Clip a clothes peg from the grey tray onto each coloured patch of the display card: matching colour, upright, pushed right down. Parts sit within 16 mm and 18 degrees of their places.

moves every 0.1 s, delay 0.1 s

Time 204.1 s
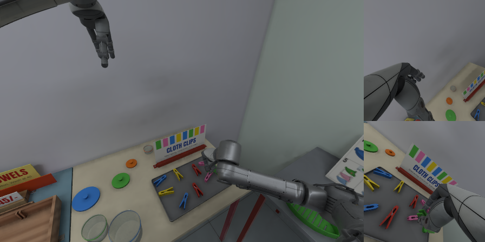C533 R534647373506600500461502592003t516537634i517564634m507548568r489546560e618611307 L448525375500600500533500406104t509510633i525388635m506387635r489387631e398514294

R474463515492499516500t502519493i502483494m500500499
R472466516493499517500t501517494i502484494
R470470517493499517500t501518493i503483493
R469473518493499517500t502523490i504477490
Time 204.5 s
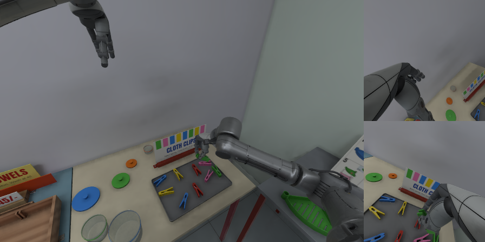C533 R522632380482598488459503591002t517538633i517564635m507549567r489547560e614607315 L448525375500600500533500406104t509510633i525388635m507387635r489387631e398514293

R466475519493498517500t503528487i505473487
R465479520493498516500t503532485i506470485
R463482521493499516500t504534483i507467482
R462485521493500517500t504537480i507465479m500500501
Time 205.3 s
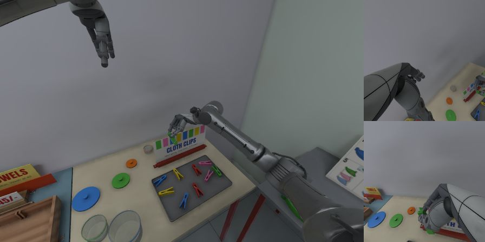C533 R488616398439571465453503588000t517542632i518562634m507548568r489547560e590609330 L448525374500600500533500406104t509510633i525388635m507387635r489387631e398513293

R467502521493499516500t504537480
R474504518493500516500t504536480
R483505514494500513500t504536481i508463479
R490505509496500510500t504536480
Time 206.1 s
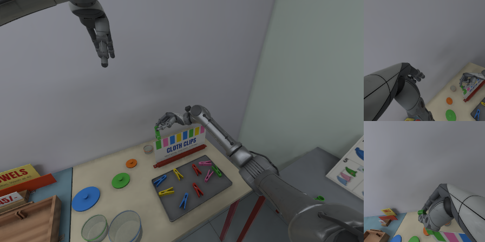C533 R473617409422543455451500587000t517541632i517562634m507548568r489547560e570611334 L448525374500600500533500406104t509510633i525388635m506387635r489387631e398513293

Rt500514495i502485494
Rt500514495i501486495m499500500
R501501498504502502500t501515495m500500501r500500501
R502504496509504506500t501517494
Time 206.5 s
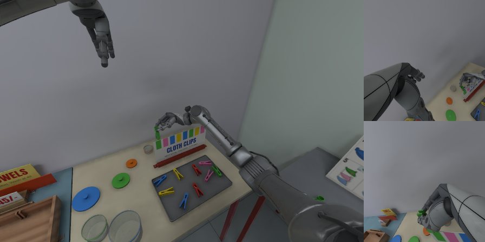C533 R473617409421544456451499587003t516537634i517564635m507549566r488547559e570611334 L448525374500600500533500406104t509510633i525388635m507387635r489387631e398513293

R502507495508504506500t501519493i503482493m500500501
R501508496t501519493
R500509498t501518494i503483494
R499509499t501519493i503482493
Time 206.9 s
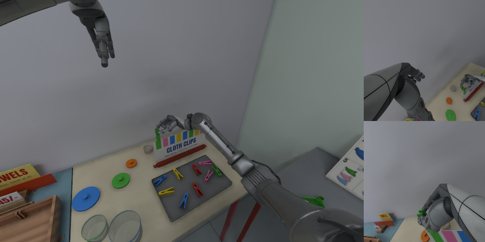C533 R473621409417542464455489589003t516537634i517564635m507549567r489547560e571617329 L448525374500600500533500406104t509510633i525388635m507387635r489387631e398513293

R499510499t501519493
R499512498t501520493
R500511498t501520493
R500508498t501519493
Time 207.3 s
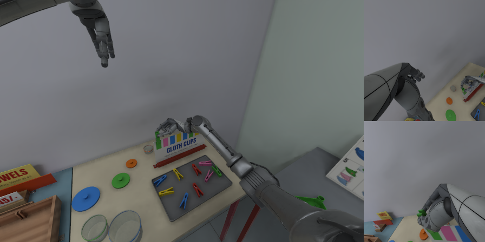C533 R473626409417542463455489589003t516537634i517564635m507549567r489547560e570619328 L448525374500600500533500406104t509510633i525388635m506387635r489387631e398513293

R500505498t500509497i501491497
Rt500499500i500501500
R500500499
hold
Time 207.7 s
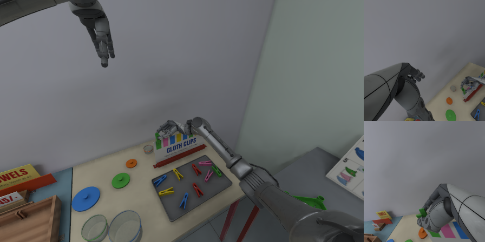C533 R473628409417542463455489589009t516534634i516569636m507549567r489547560e569619328 L448525374500600500533500406104t509510633i525388635m507387635r489387631e398513293

Rt500501499i500497499
Rt500500499i500498499
Rt499496499i500502499m500499501r500499501
Rt499492500i500507499m500498504r500498505
Rt499491500i500508499m500497506r500499505
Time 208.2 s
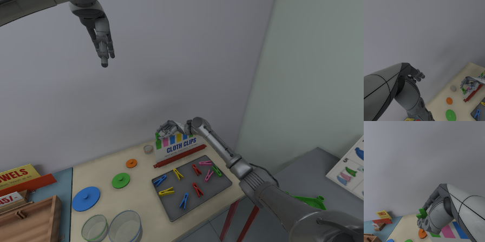C533 R473628409417542463455489589012t515531634i516570635m507548568r489546561e569619328 L448525374500600500533500406104t509510633i525388635m507387635r489387631e398513293

R500496498t499495500i500505500m500499508r500499506
R500490497t500499501i500501501m500500507r500499505
R502483496501500500500m500501506r501499505
R509477493502499498500t500501500m500500502r501499504
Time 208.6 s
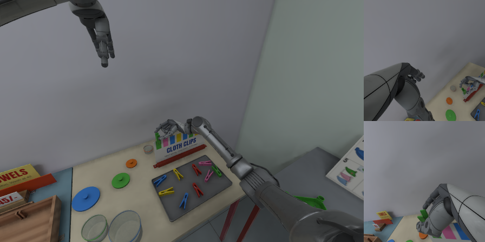C533 R473626408417542463455489589021t514525634i516577635m507546577r489545568e570619328 L448525374500600500533500406104t509510633i525388635m507387635r489387631e398513293

R519475488503497496500i500499500m500501502
R531480484505495494500
R541487483506494492500
R546495484505493491500
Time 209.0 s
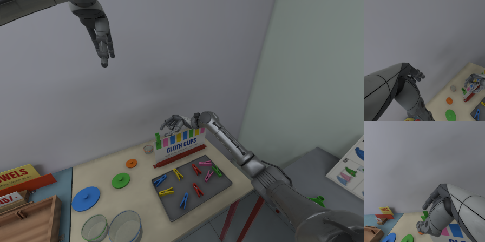C533 R484617403422550462450487586020t515526634i516576636m507547580r490544571e580617327 L448525374500600500533500406104t509510633i525388635m507387635r489387631e399513293

R547501486505493492500
R546507487506493492500
R545511488506493491500
R545514489505493491500
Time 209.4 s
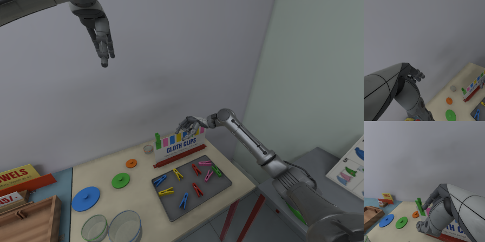C533 R504620398433563461441487580020t514526634i516576636m507547580r490544571e595613324 L448525374500600500533500406104t509510633i525388635m507387635r489387631e398514293

R544518490505493491500
R542521492506493491500
R540525492506493491500
R536529492506493491500
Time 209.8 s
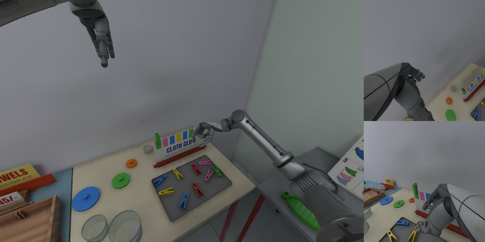C533 R524629394446575461432489572020t514526634i516576636m507547580r490544571e606610319 L448525374500600500533500406104t509510633i525388635m507387635r489387631e398514293

R532532493506494491500
R528537494505494491500
R523540495505493491500
R516543496506494491500
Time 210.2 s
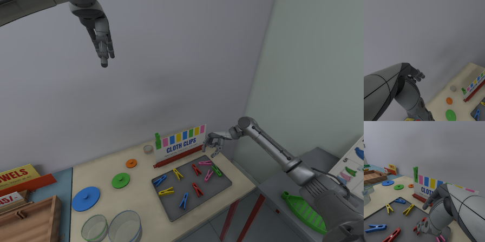C533 R539645392460584463424493565020t514526634i516576636m507547580r490544571e611611315 L448525374500600500533500406104t509510633i525388635m507387635r489387631e398514293

R510544497506494491500
R505539497506494491500
R501532497506494491500
R499523498505495493500
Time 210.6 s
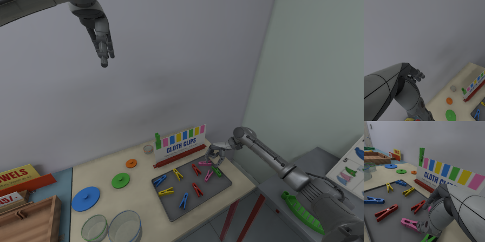C533 R544664391475591468418497557020t514526634i516576636m507547580r490544571e609614313 L447525374500600500533500406104t509510633i525388635m507387635r489387631e398514293

R499514499504497495500
R499506499
R499501498501499499500
hold
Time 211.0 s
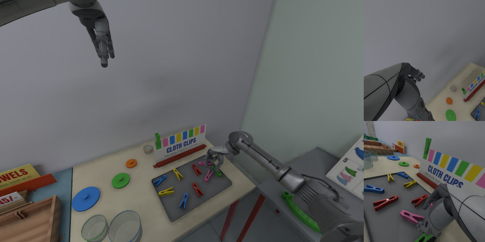C533 R544670392481594471415500553020t514526634i516576636m507547580r490544571e607615313 L448525374500600500533500406104t509510633i525388635m507387635r489387631e398514293

hold
R499505499
R499512499
R499514498
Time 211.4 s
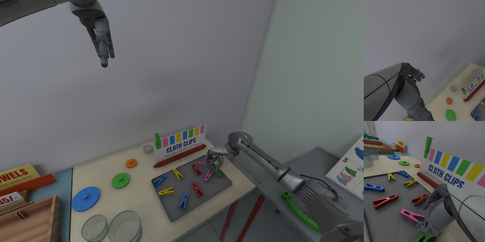C533 R544672392482594471415500553020t514526634i516576636m507547580r490544571e606616314 L448525374500600500533500406104t509510633i525388635m507387635r489387631e398514293

R500513498t500501500i500497500
R500511499t501504501i500494500
R499508499t501507501i500491500
R499504498t502510500i501490500
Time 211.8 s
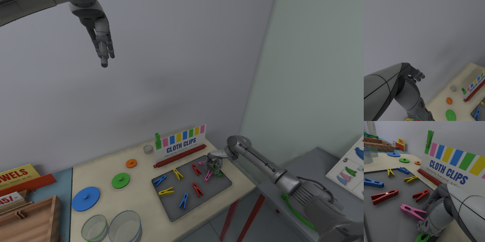C533 R544678392482594471415500553016t515528634i516572636m507547580r490544571e604618313 L448525374500600500533500406104t509510633i525388635m507387635r489387631e398514293

Rt502511500
Rt501509497i501491497
Rt502525490i504474489m500500497r500500497
R499498499t505538481i508460479
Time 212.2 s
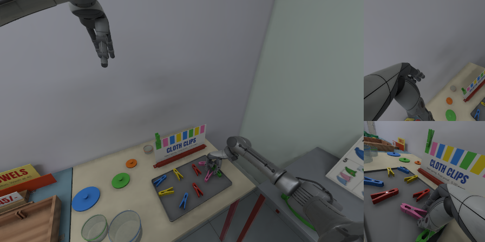C533 R544679391482594471415500553009t515532635i517568636m507548580r490544571e604618313 L448525374500600500533500406104t509510633i525388635m506387635r489387631e398514293

R499491499501501499500t506542479i509459477m500500496r500500497
R499483499502501498500t505538480m500500497r500500497
R497474498504501496500t503531486i506472485m500500497r500500497
R495466498507502493500t501523491i504478490m500500497r500500497
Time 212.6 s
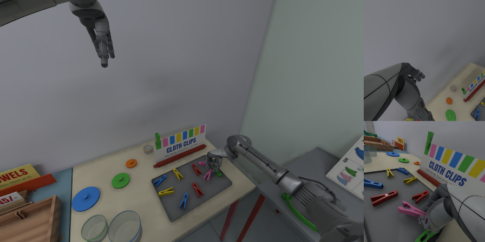C533 R543674391484595473416501554000t517540632i518560633m507548575r490544567e606617313 L448525374500600500533500406104t509510633i525388635m506387635r489387631e398514293

R492461499510503490500t501517494i503484493m500500497r500500497
R489459499511504488500t501521492i504480491m500500497r500501497
R485458500512505487500t502525489i504475488m500500497r500501497
R483459501513505487500t503530486i506472485m500500497r499501497
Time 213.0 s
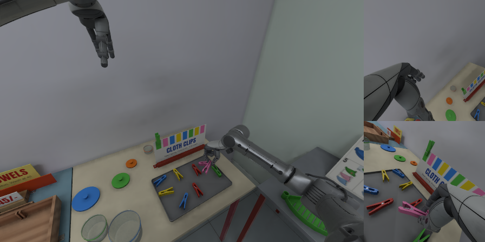C533 R540658392498599488419506559000t517538633i517561634m507548572r490544563e611613312 L447525374500600500533500406104t509510633i525388635m507387635r489387631e398514293

R480461502513504487500t503534483i506469482m500500497
R478462503512504487500t504537480i507466479m500501497r500501499
R475465503512504487500t504537480r500502499
R472467503512504486500t504539480i507463478
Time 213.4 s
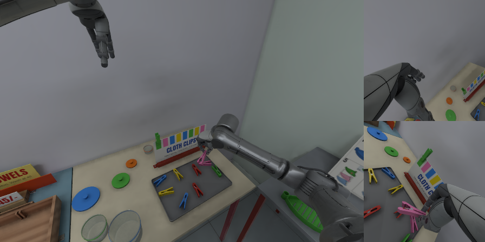C533 R532641395518598507425509566000t517540632i518560634m507549568r489546561e608610318 L448525375500600500533500406104t509510633i525388635m507387635r489387631e398514293

R470469504513504486500t504538480i507464478
R468471505513505487500t504537481i507465479
R465474505512505487500t503533484i507466481
R463477506512504486500t503531485i506468483
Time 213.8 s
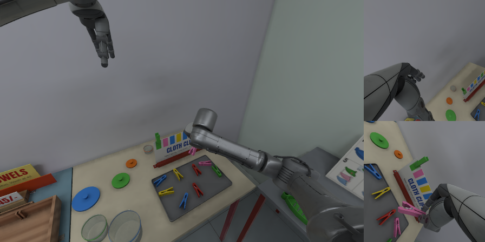C533 R520628398538589523432510573000t517540633i518561634m507549567r489547560e595607329 L448525374500600500533500406104t509510633i525388635m507387635r489387631e398514293

R462480507513504486500t502529486i506470484
R461482508513504487500t502525489i505474487
R460485508513504487500t501520492i504479490
R460489509513504487500t501522491i504477489
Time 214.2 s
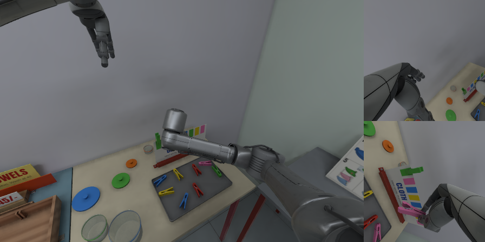C533 R504619402557574536439509579000t517540633i518561634m507549567r489547560e574603339 L448525374500600500533500406104t509510633i525388635m507387635r489387631e399513293

R459492511513504486500t501525490i505475488
R460495512513504486500t501523491i504477489
R464499512513504487500t502527488i505473486
R470503512512504488500t502527488e454489499
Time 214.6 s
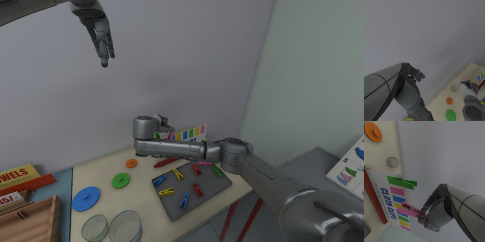C533 R487615408573552543447505585000t517539633i519560634m507549567r489547560e550597343 L448525374500600500533500406104t509510633i525388635m507387635r489387631e399513293

R479504511510503489500t502528488i504472486
R488504509508502492500t502529488i505471486
R496503504504500496500t502529488
Rt502526489i505475488
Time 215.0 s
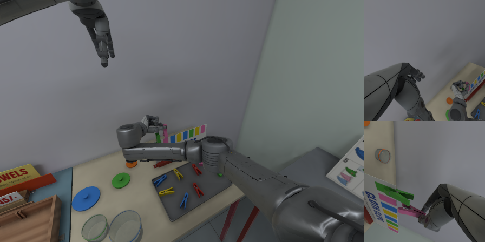C533 R479616413582534545452500587000t517539633i518560635m507549567r489547560e534594342 L448525374500600500533500406104t509510633i525388635m507387635r489387631e399513293

Rt501518493i503482492m500500499r500500499
Rt499509497i501490496
Rt499507498i501492497
Rt500509498m500500501
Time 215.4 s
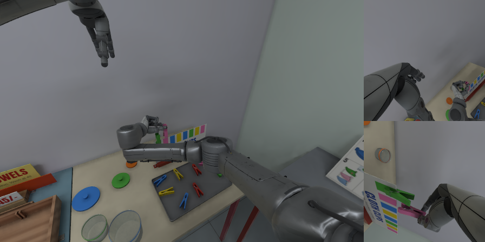C533 R479616413582534546451500587005t516535634i517564636m507549566r489547559e534594342 L448525374500600500533500406104t509510633i525388635m507387635r489387631e399513293

R501500499t500514496i502487496r500500501
R502500499t501517495
R502499499t501518495i502485495
Rt501519494i503483494
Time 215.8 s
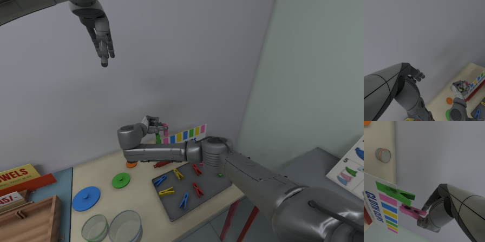C533 R480616413582534546451500587008t516533635i517566636m507549567r489547560e534594342 L448525374500600500533500406104t509510633i525388635m507387635r489387631e399513293

Rt501520494i503481493
Rt501521493i503480493
Rt502523493i504478492
Rt501524492i504477491
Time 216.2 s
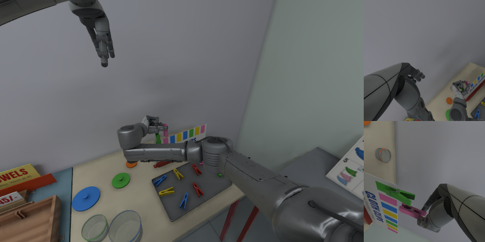C533 R480616413582534546451500587006t516535635i517564636m507549567r489547560e534594342 L448525374500600500533500406104t509510633i525388635m507387635r489387631e399513293

Rt501523492
Rt501520493i504480492
Rt500515495i503485494
R500500499501500500500t500514496
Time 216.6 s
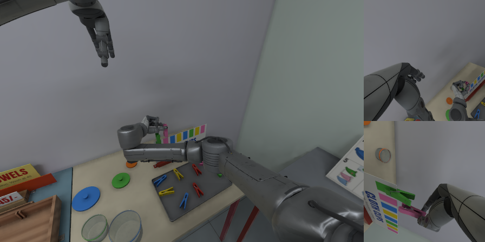C533 R480616413582534546451500587003t516537634i518563636m507549567r489547560e534594342 L448525374500600500533500406104t509510633i525388635m507387635r489387631e399513293

R498504498502500499500t500514496i501485495
R497508497502499498500t500515495
R498511498502499499500t501517495
R500513499501500500500t501516495
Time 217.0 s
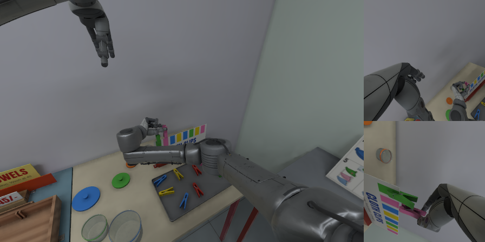C533 R479619413582532548450499587006t516534635i517565636m507549567r489547560e533595341 L448525374500600500533500406104t509510633i525388635m507387635r489387631e399513293

R501514499t500515496i502484495
R501513499t500514496i502485495
R501511498t500514496
R501508498t500511497i502489497
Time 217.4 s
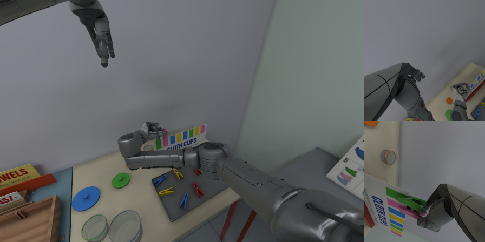C533 R479625413582532548450499587007t516534635i517565636m507549567r489547560e532598339 L448525374500600500533500406104t509510633i525388635m507387635r489387631e399513293

Rt500504499i501496499
R500501499t500501500i500500499
R501501499t500501500i500500499
R501501499t500501500
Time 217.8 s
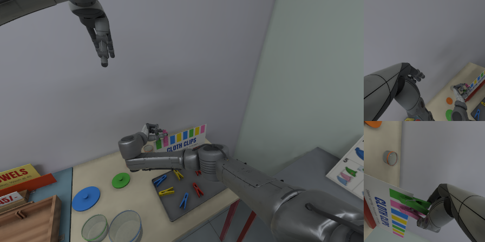C533 R478627413582532548450499587011t515531635i517567636m507549567r489547560e532599338 L448525374500600500533500406104t509510633i525388635m507387635r489387631e399513293

Rt500500499i500499500
Rt500498499i500502500
Rt499495499i499506500m500498503r500498503
Rt499493499i499509499m500499505r500499505
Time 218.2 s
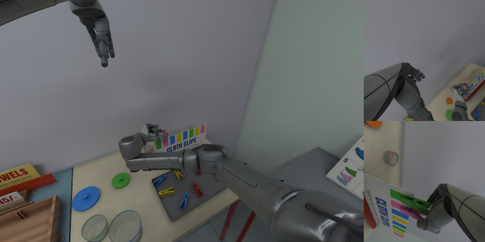C533 R478628413582532548450499587013t515530635i517569636m507549567r489547560e532599338 L448525374500600500533500406104t509510633i525388635m507387635r489387631e399513293

Rt499495499i499506499m499499508r500499506
Rt500499500i500503500m499500507r500499506
Rm500500503r500499505
Ri500499500m500500502r500498504
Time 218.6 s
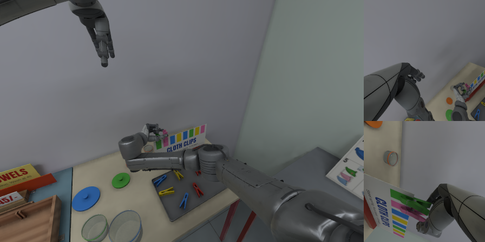C533 R478628413582532548450499587021t514525634i516577636m507547576r489545568e532599338 L448525374500600500533500406104t509510633i525388635m507387635r489387631e399513293

Rm500500502r500499503
hold
Ri500499500m500500502
Rm500500502
R502494498m500500502
R502486497
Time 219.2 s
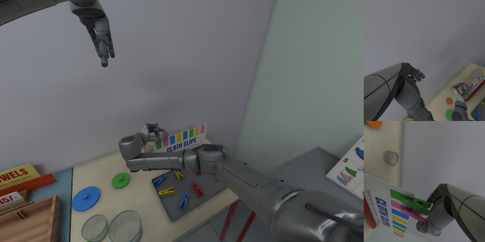C533 R479628413582532548450499587020t514526634i516576636m507547578r489544571e532599338 L448525374500600500533500406104t509510633i525388635m506387635r489387631e399513293

R503479493499499501500
R507475485497497502500e516492508
R512477474495495504500e527496508
R517483462494493505500e534504504
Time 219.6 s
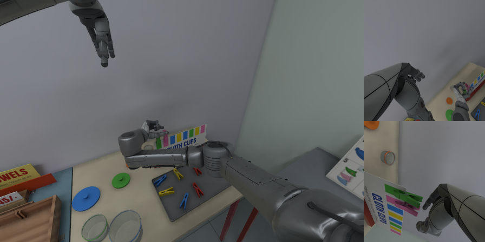C533 R480620409580534549448500585019t514526634i516576636m507547580r489544571e537597341 L448525374500600500533500406104t509510633i525388635m507387635r489387631e399513293

R520490454493493506500e536512499
R520497452492493506500e534515495
R519504452491492506500e531518492
R518509452491492506500e530519489
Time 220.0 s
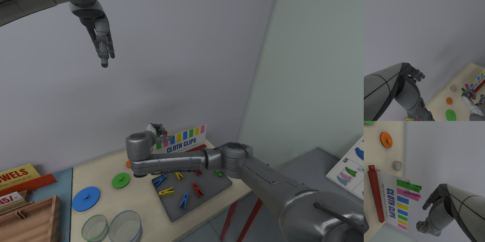C533 R487616392570547554438503578019t514526634i516576636m507547580r489544571e553601341 L448525374500600500533500406104t509510633i525388635m507387635r489387631e398514293

R518513453492493506500
R518516454492493506500
R517520456491492506500
R517524458491492506500
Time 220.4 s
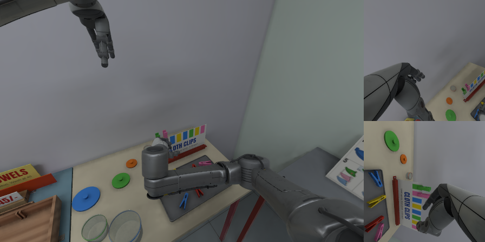C533 R494622372557560556427505569019t514526634i516576636m507547580r489544571e567610335 L448525374500600500533500406104t509510633i525388635m507387635r489387631e399514293

R516529460491492506500e532518478
R514533463492492506500e534515478
R512537467492492506500
R511540472491492506500
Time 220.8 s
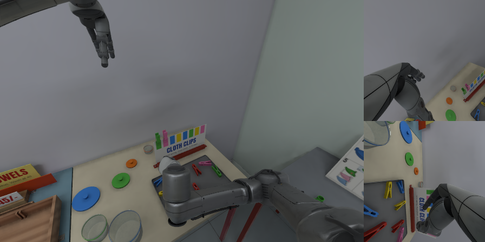C533 R500635355544571555419506558019t514526634i516576636m507547580r489544571e581619326 L448525375500600500533500406104t509510633i525388635m507387635r489387631e398514293

R509543478491491506500
R507546484491491507500
R505545490491492507500e533498480
R504540495492492507500e528493486
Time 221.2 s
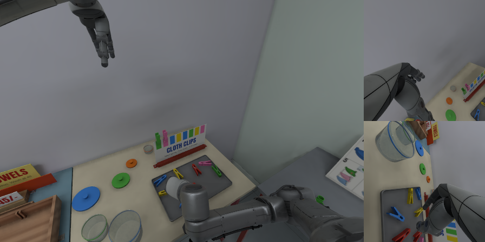C533 R504654345530582550411505546019t514526634i516576636m507547580r489544571e597623314 L448525375500600500533500406104t509510633i525388635m507387635r489387631e398514294

R502531498493492507500
R501522499493493506500
R501513500495495504500
R501505500
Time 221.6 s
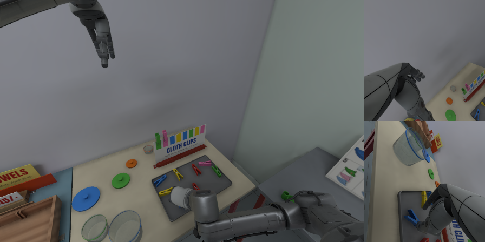C533 R504669344517589543406501535019t514526634i516576636m507547580r489544571e606620309 L448525375500600500533500406104t509510633i525388635m507387635r489387631e398514294

hold
hold
hold
hold
R498500499
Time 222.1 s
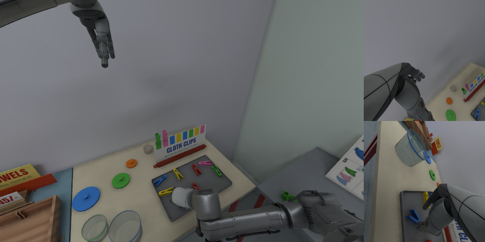C533 R505670344515590541406500533019t514526634i516576636m507547580r489544571e608620308 L448525375500600500533500406104t509510633i525388635m507387635r489387631e398514294

hold
R498499499
R499499499
hold
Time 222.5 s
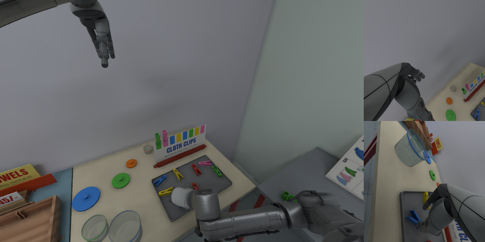C533 R504670344515590541406500533019t514526634i516576636m507547580r489544571e607620309 L448525375500600500533500406104t509510633i525388635m507387635r489387631e398514294

hold
R499506498
R498514497
R499516498
R499514499
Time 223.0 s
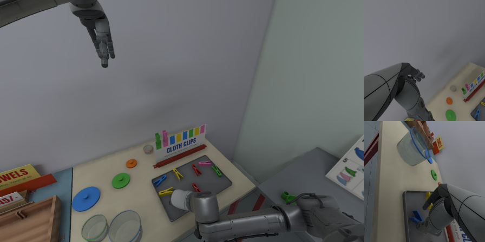C533 R504674343515590541406500533019t514526634i516576636m507547580r489544571e607622307 L448525375500600500533500406104t509510633i525388635m507387635r489387631e398514294

R499511499
R500508498t500502500i500497500
R501504498t501506500i500494500
R501501498t502509500i501491500
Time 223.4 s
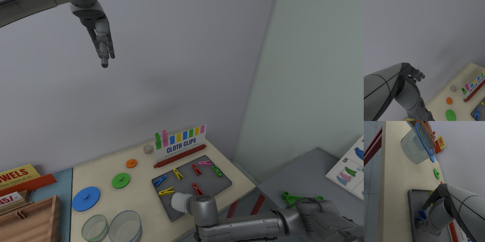C533 R504679343515590541406500533018t515527634i516574636m507547580r489544571e606624305 L448525375500600500533500406104t509510633i525388635m506387635r489387631e398514294

R501499499t502510500i501489500
Rt501506500i500496500
Rt501515495i502483494m500500499r500500499
Rt503532486i506468484m500500497r500500497
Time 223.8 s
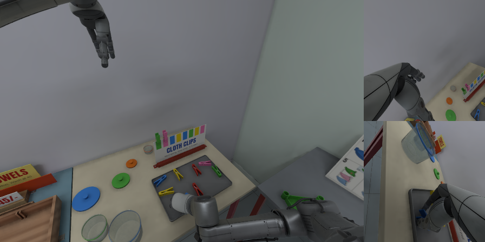C533 R504679343515590541406500533010t515532635i516569637m507547580r489544571e607624305 L448525375500600500533500406104t509510633i525388635m506387635r489387631e398514294

R500498499t505543478i509458476
R500492499t505540479m500500496r500500497
R500484500499500501500t503534483i506469483m500500497r500500497
R499475502496502504500t502526488i505476488m500500497r500500497
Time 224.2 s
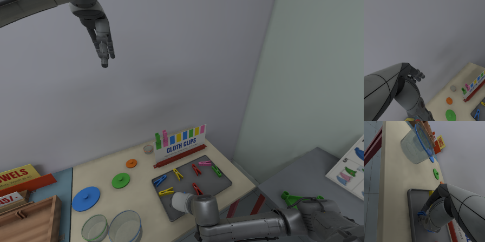C533 R504677343514590541406500533000t517540632i518560633m507547576r489544568e607623305 L448525375500600500533500406104t509510633i525388635m507387635r489387631e398514294

R499467504493503506500t501518493i503482493m500500497r500501497e506482516
R500462507490504508500t500513495i502487495m500500497r500501497e509476519
R500459511488506510500t500516494i503484494m500500497r500501497e510474518
R499459514487506511500t500515494m500500497r500501497
